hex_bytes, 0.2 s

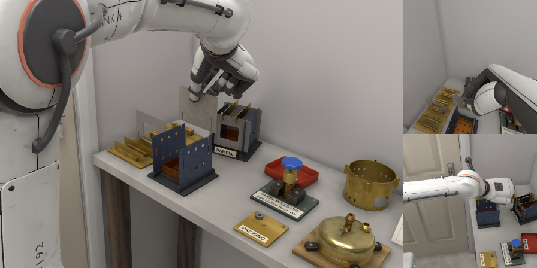R 13 337 873, -35 86 36, 66 -4 75, 0, tips 21 55 176, 34 72 178, 8 73 177, -14 60 79, -31 59 72. Base. Camera 523, 2 45 90, 100 -5 0

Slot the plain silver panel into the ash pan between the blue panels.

7F17F48327DD7F3845FFF800800800800800800800800800800800800800800800800800800
